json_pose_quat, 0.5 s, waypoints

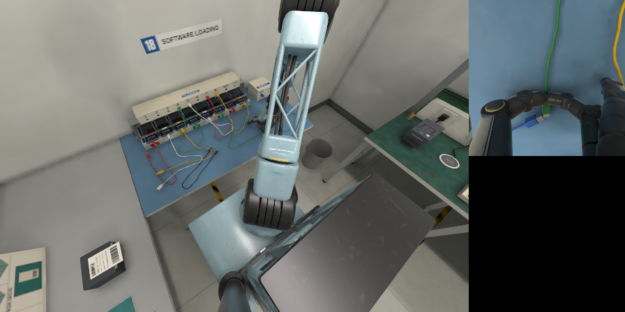R 471 -394 806, 16 1 -99, 98 11 16, 0, tips 0 -12 157, 30 106 171, 0 8 160, -30 106 171. Base. Camera -3 163 1631, 44 -31 -85, -57 -82 0
{"arm": {"position": [0.471, -0.394, 0.806], "rotation": [0.054, 0.663, 0.744, 0.058], "gripper": 0.000, "thumb": [0.000, -0.012, 0.157], "index": [0.030, 0.106, 0.171], "middle": [0.000, 0.008, 0.160], "ring": [-0.030, 0.106, 0.171]}, "base": [0.000, 0.000, 0.000]}

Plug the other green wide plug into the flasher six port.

{"arm": {"position": [0.471, -0.394, 0.847], "thumb": [0.000, 0.002, 0.149], "index": [0.030, 0.099, 0.175], "middle": [0.000, -0.016, 0.144], "ring": [-0.030, 0.097, 0.175]}}
